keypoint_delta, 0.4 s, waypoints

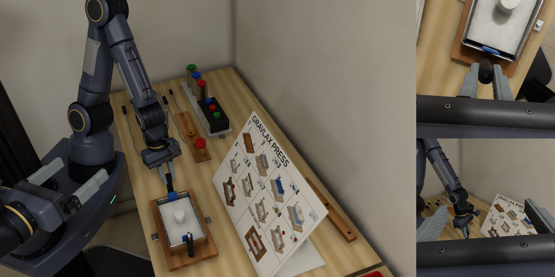R -263 496 477, 49 7 87, 86 -19 -47, 110. L -165 870 792, 12 97 -19, -83 0 -56, 19. Base. Camera 993, -3 67 74, 100 5 0

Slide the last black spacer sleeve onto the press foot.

R500500500500500500500500500 L500505501516499510485499489 B500500500
